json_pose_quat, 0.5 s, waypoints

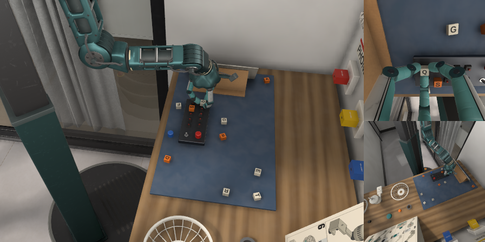R 394 -140 48, 0 0 -100, -95 -32 0, 18, tips 0 -17 152, 15 9 152, -15 9 152. Base. Camera -122 -846 932, 34 57 -75, 85 -53 -1
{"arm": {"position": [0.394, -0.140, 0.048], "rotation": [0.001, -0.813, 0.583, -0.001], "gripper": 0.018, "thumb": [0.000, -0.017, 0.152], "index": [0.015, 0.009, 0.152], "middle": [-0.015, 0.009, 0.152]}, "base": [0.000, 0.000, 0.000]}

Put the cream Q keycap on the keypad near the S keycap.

{"arm": {"position": [0.394, -0.140, 0.047], "rotation": [0.000, -0.812, 0.583, -0.001], "gripper": 0.020, "thumb": [0.000, -0.018, 0.152], "index": [0.016, 0.009, 0.152], "middle": [-0.016, 0.009, 0.152]}}
